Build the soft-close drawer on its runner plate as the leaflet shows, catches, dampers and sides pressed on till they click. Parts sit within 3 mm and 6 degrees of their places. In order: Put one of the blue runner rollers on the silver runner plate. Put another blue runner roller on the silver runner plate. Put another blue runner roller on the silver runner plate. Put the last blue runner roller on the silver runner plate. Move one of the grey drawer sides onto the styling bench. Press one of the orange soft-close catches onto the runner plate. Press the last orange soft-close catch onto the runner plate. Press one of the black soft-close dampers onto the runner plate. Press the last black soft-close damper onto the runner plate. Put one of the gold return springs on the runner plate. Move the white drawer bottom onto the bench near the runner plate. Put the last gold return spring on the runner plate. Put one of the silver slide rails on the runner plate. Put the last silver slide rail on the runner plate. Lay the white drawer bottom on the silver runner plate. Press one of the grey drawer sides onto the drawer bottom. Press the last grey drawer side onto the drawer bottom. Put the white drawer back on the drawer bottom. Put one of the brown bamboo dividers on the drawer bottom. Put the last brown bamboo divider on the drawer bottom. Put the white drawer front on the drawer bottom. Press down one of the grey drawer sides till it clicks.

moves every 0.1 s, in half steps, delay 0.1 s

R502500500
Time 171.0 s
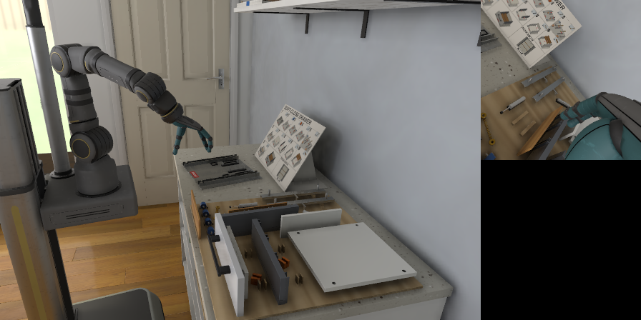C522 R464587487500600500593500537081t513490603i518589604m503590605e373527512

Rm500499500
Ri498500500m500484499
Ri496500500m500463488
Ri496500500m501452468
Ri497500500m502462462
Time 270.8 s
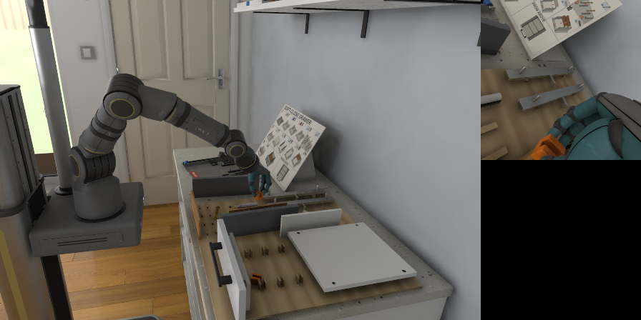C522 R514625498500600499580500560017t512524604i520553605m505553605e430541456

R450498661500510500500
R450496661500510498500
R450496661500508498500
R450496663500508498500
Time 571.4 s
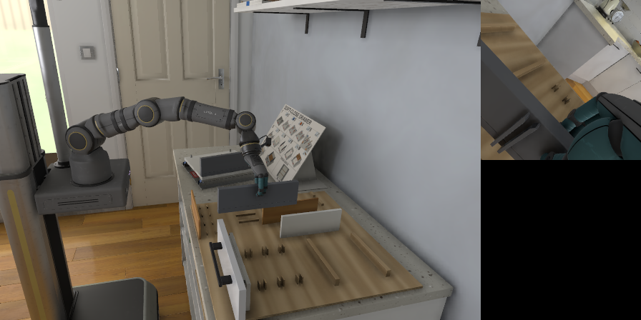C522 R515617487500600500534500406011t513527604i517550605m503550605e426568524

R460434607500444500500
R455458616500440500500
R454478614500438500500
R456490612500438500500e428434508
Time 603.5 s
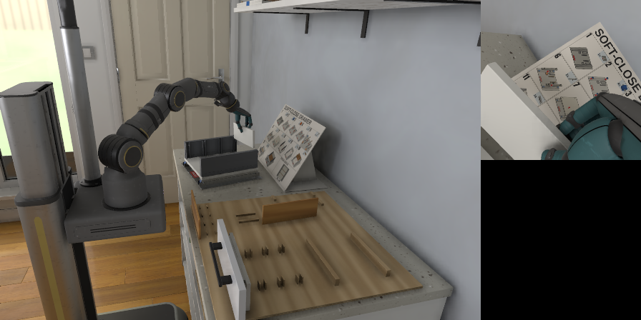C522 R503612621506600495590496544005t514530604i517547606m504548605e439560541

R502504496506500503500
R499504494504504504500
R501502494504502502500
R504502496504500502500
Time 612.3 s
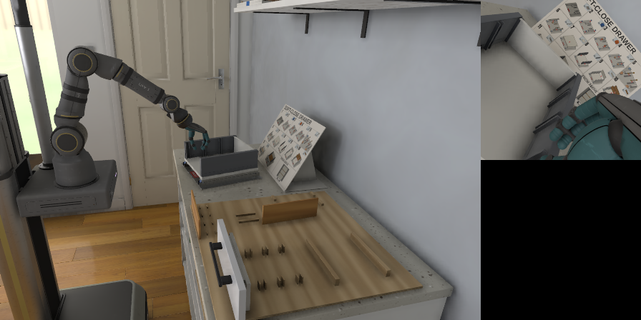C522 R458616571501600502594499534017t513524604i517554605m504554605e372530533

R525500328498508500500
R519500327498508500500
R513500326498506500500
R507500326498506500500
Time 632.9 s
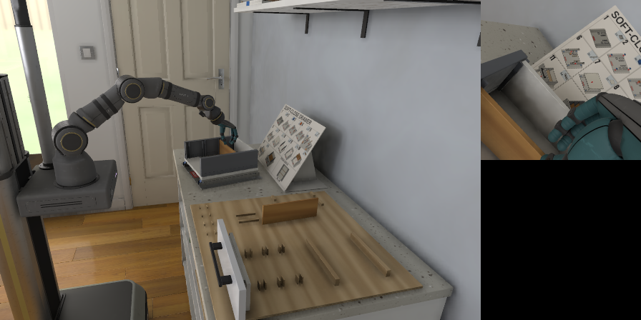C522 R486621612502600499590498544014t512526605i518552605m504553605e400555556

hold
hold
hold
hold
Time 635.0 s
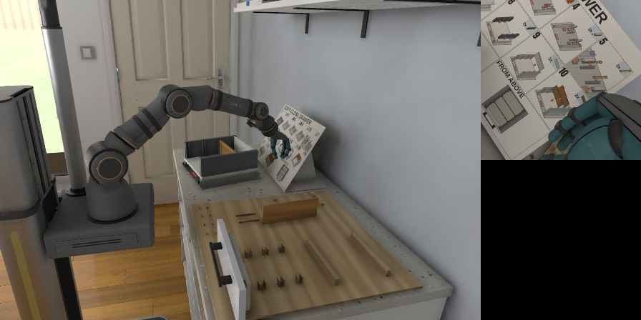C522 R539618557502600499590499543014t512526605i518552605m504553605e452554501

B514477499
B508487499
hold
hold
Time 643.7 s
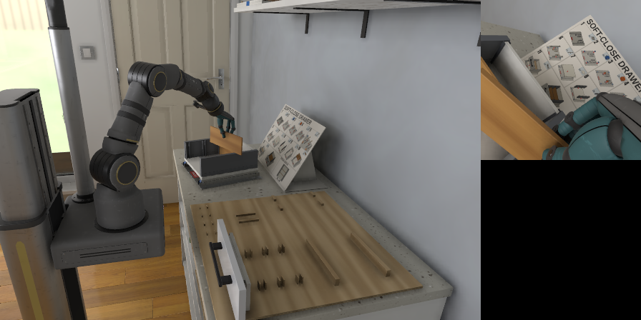C522 R483605583501600501583499556001t513532605i519544606m504547605e434537494

R419506606502536498500
R435516584502526498500
R451522562502518498500
R470520538
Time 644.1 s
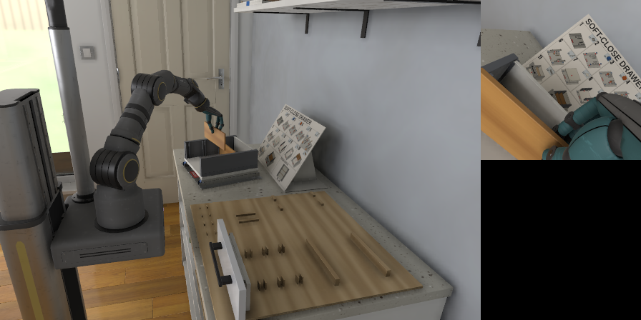C522 R471606600502600501592498539001t513532605i519544606m504547605e430547509

hold
hold
R498500500t504518493i498488495
hold
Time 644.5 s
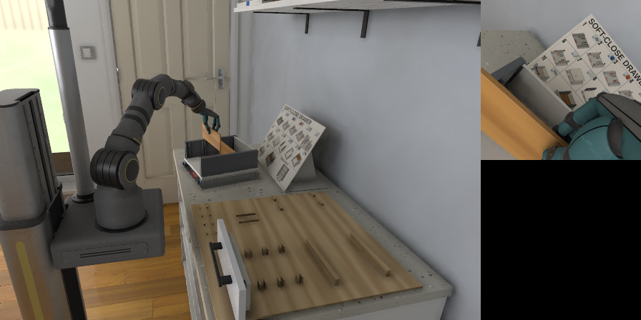C522 R468608603502600501593497536001t513532605i519544606m504547605e428552514

hold
hold
R502500498496502500500
R502500500494504499500
R502502500490504497500
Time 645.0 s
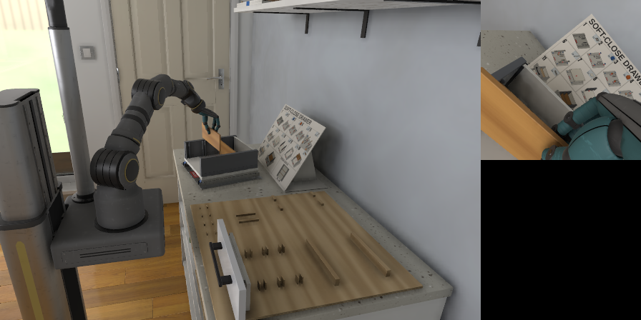C522 R468609603502600501593497536001t514532605i520544606m504547605e428552514

R502500500489504495500
R500500498492502497500
R500500500
R500506498
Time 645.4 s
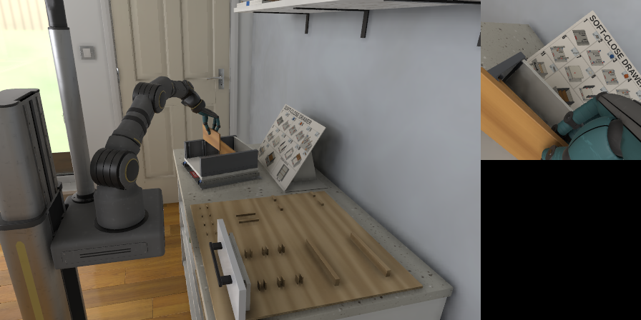C522 R468609603504600496594498534001t514532605i520544606m504547605e428555517

R502510498
R502512498
R502512498
R502510498
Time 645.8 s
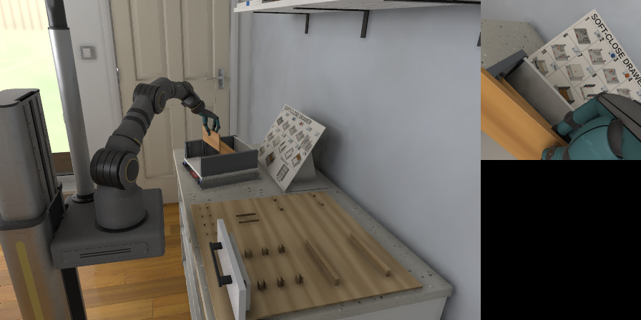C522 R468610603504600495594498534001t514532605i520544606m504547605e428556517

R502508500
R500506500
R498506504
R498506502502500502500
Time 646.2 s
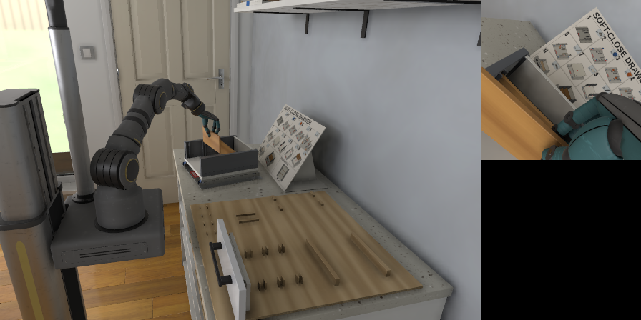C522 R468612603504600495594498534001t514532605i520544606m504547605e428556517

R498506500504502502500
R502506496506502503500
R504504498506498503500
R504504498
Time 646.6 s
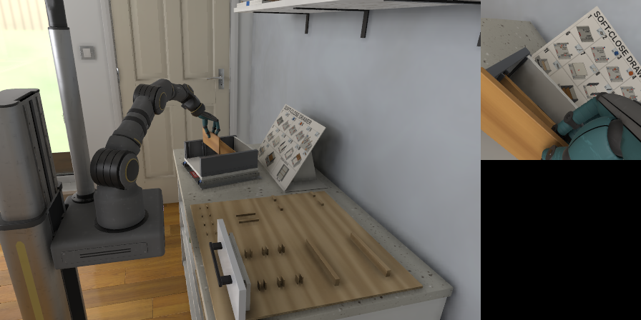C522 R468613604504600496594498534001t513532605i520544606m504547605e428556517

R502504496504500502500t505518493i496487494
R500504496
R502504496504500502500
R504502496i501490496e509494493
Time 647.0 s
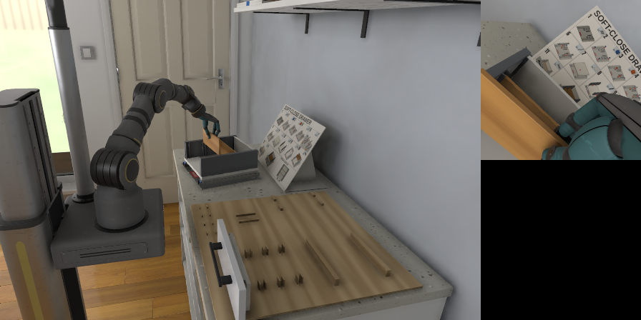C522 R468614604502600499594498534001t513532605i515545606m504547605e428555516

R504502496504500502500
hold
R502502496
hold
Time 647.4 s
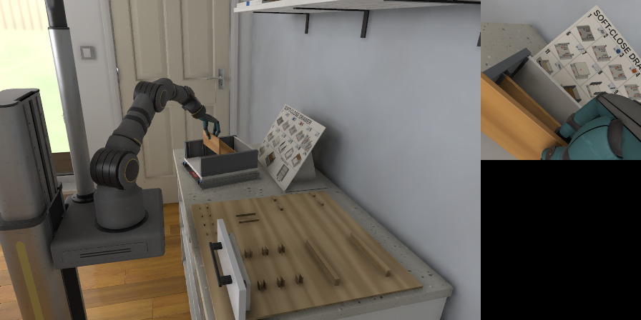C522 R468615603502600500594498534001t514532605i516545606m504546605e429554515

hold
Rt503518493i501489496m500495498
hold
hold
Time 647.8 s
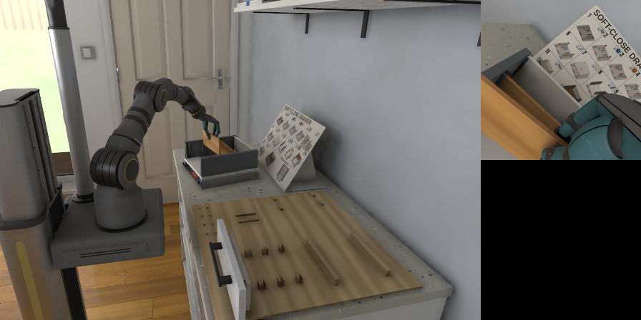C522 R468615603502600501594498534001t514532605i517545606m504547605e429554515

R502496500500500502500
R502492502498500502500
R502488504t502518493i498488495
R501484506496500502500
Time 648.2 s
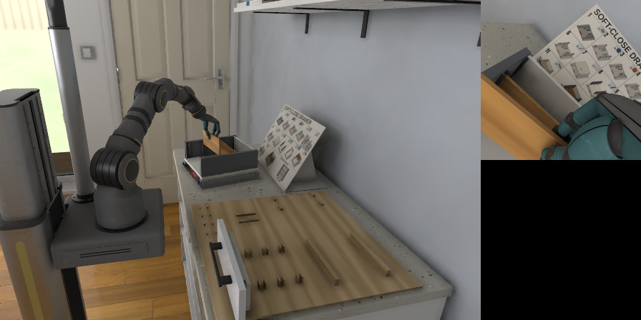C522 R468614603501600500594499534001t514532605i519545606m504547605e430554515

R500486504498500502500
R500490502500500504500
R502498498504500504500
R502502496506502503500
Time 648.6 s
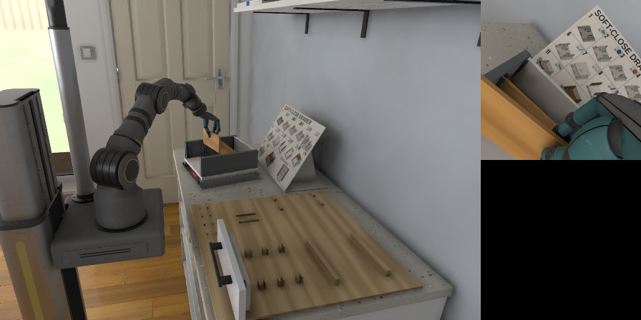C522 R468613604500600499594501534001t514532605i519545606m504547605e430555516

R501504494506500503500
R504504496506498503500
hold
R504504496504500502500
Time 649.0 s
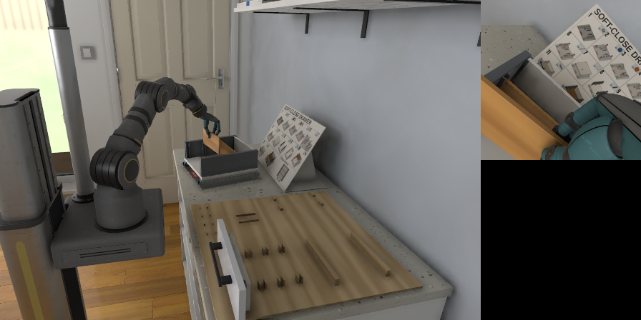C522 R468613604498600502594501534001t514532605i519545606m504547605e430554515

R502504496504500502500
R504504496504500502500
R504504496
R504504496504500502500
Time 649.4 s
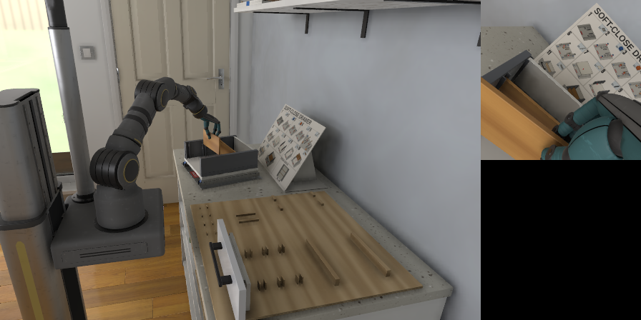C522 R468614604497600504594501535001t514532605i519545606m504547605e431553514

hold
R502502496t501518493
hold
hold
hold
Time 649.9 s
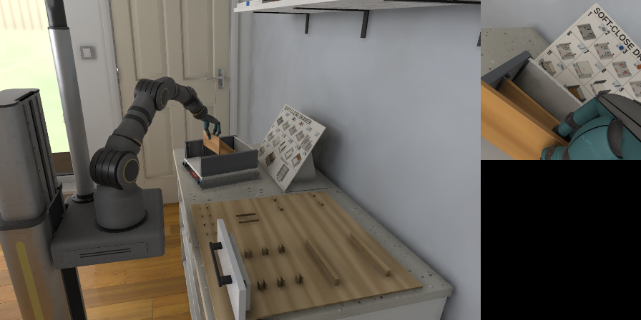C522 R468615603497600506594501535001t514532605i519545606m504547605e431552513

R502496498
R500492498504498500500
R498488500506498497500
R496486500508498495500
R496488500508498497500
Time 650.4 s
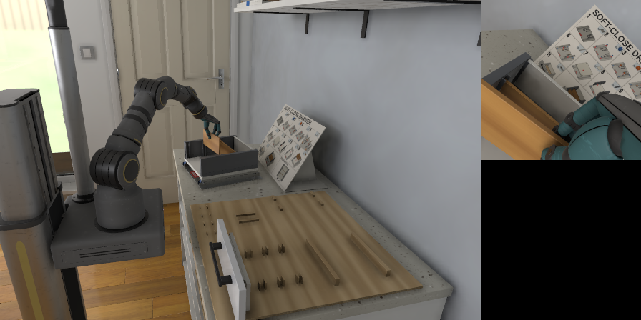C522 R468614603498600507594500535001t514532605i519545606m504547605e431551513

hold
R500498496506500501500
R501502494506502503500
R504502496506500503500
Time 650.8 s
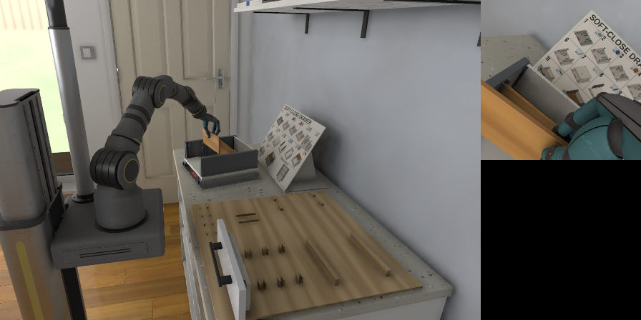C522 R468613604498599510593498536001t514532605i519545606m504547605e430550512

R506502495506498503500t500518493
R504502498
R502504496504500502500
R502504496504502502500
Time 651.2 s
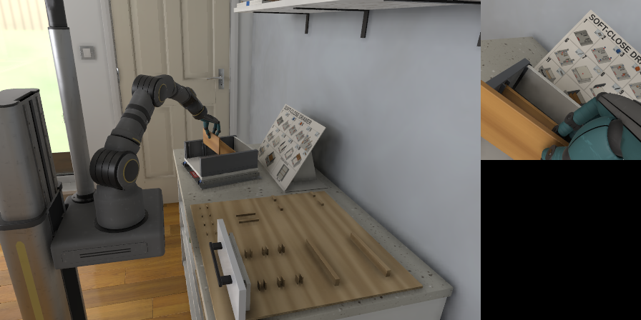C522 R468614603497599513593498536001t514532605i519545606m504547605e430549510

R504504496504500502500
R504504496504498502500
R504504496504500502500
R502502496
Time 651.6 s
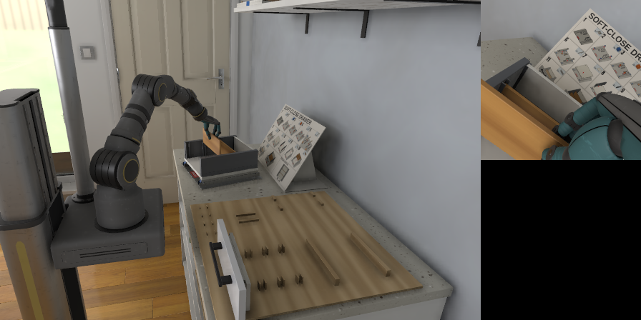C522 R468615603496599515593498536001t513532605i519545606m504547605e430548510

hold
hold
hold
R500512498498500500500
R500524500496502500500
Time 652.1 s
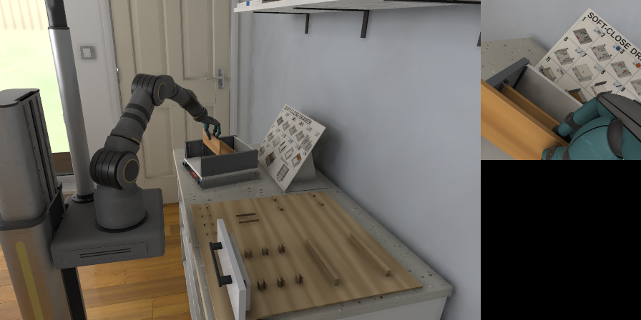C522 R468615603496599516593498536001t513532605i519545606m504547605e430548509

R500538500
R500544502
R500548500498500500500
R500550500
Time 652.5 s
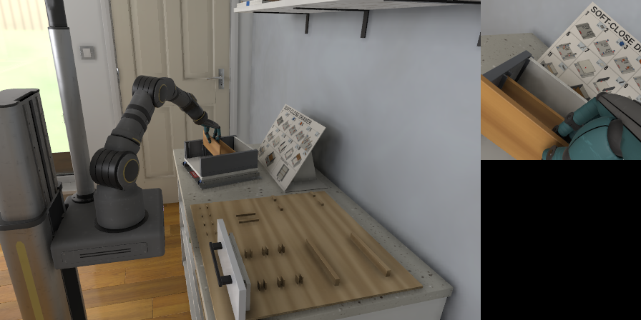C522 R468620603496599514594499535001t513532605i519545606m504547606e430549511

R500550498
R500548498
R500542498
R500534500
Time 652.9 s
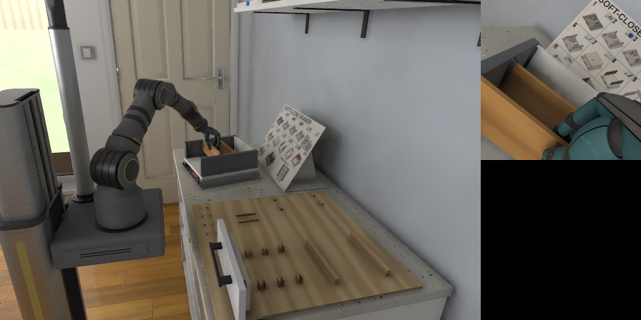C522 R468627603496599514594499535001t513532605i519545606m504547605e430552513

R500522500
hold
R502504498
hold
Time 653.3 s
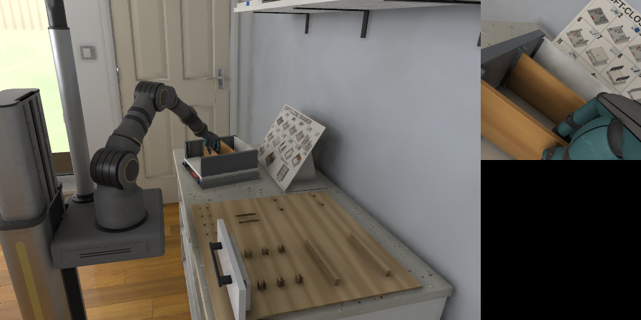C522 R468632603496599514594499535001t513532605i519545606m504547605e430554515

hold
Rt501514495i498491496m500496498
Rt500505499i499497499m500499500
Rt500499500i500501500m500501500
Rt500499500i501501500m500501500
Rt500498500i501502500m500502500
Rt500498500i500503500m500503500
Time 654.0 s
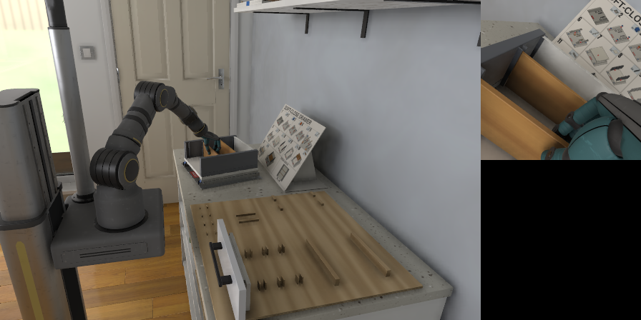C522 R468632603496599514594499535005t513530605i519546606m504548606e430554515

Rt500495500i500507500m500506500
Rt500496499m500504499
Ri499504499
Rt500499499
